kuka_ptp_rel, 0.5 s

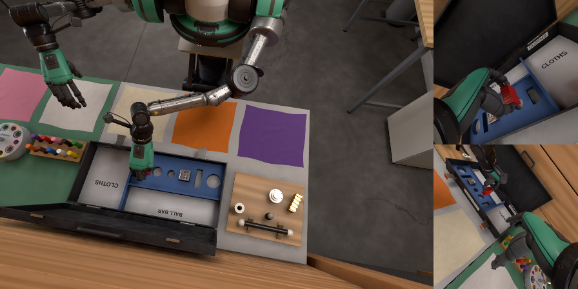R joints 5 72 32 119 88 -87 -2, 424 -370 1060, 0 0 -100, 91 42 0, 96, tips 15 -12 123, 21 106 124, 4 106 125, -13 107 122, -28 104 102. L joints 83 -8 -72 57 34 -80 61, 615 -137 929, 1 0 -100, -100 1 -1, 44, tips 15 -17 124, 24 -76 125, 7 -76 125, -10 -43 56, -22 -42 51. Torso joints 234. Base. Camera 774 134 1687, -35 -4 -94, -16 99 1

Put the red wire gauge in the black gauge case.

R: PTP_REL {A1 -0.10, A2 -0.07, A3 -0.10, A4 0.04, A5 -0.12, A6 0.09, A7 -0.01}
L: PTP_REL {A1 3.47, A2 -7.53, A3 -12.49, A4 -12.10, A5 8.90, A6 8.54, A7 4.64}
L: GRIP(29.2)
SET_torso({t1 0.9})
